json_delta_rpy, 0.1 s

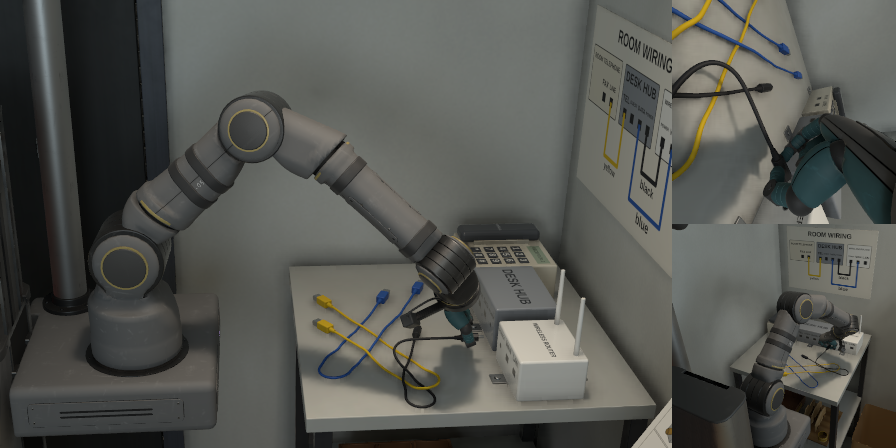R 556 -14 39, 41 -1 -91, 3 100 0, 3, tips 15 27 90, 15 48 92, 5 37 55. Base. Camera 220 -1265 767, 9 92 -39, 100 -9 2

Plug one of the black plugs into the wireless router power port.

{"arm": {"position": {"x": 4.3, "y": -3.4, "z": -2.5}, "grip": 0.00}}
